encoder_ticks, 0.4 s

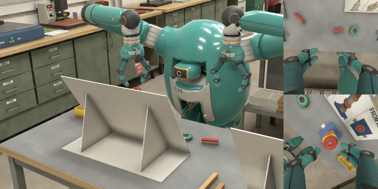R joints 128 59 -82 107 115 -89 112, 425 -84 188, 1 1 -100, 80 -59 0, 50, tips 0 -35 145, 12 33 146, -12 32 146. L joints 105 93 -56 123 -63 102 -30, 363 278 206, 0 0 -100, -1 -100 0, 68, tips 0 43 146, 12 -42 146, -12 -42 146. Torso joints 439. Base. Camera 1498 726 637, -76 -55 -35, -57 82 -5
3503,2716,1110,3268,3361,1040,3321,50,0,-35,145,12,33,146,-12,32,146,3247,3101,1410,3452,1331,3214,1707,68,0,43,146,12,-42,146,-12,-42,146,439,0,0,2048

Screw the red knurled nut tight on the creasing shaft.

3507,2879,1145,3387,3402,1000,3294,62,0,-40,145,12,39,146,-12,39,146,3247,3102,1410,3451,1332,3214,1706,68,0,43,146,12,-43,146,-12,-42,146,439,0,0,2048
